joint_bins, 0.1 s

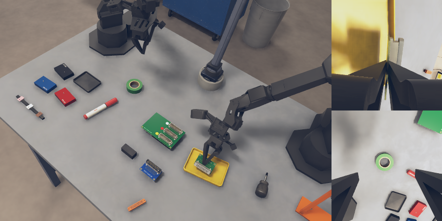R joints 63 -7 98 0 88 132, 210 -179 228, 2 3 -100, 93 36 3, 66. L joints 63 13 123 118 -41 -158, 347 169 42, 66 -1 -75, 75 3 66, 0. Camera 780 241 811, -54 -29 -79, -57 82 9

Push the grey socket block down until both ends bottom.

128 128 128 128 128 128 253 127 130 129 125 130 132 0
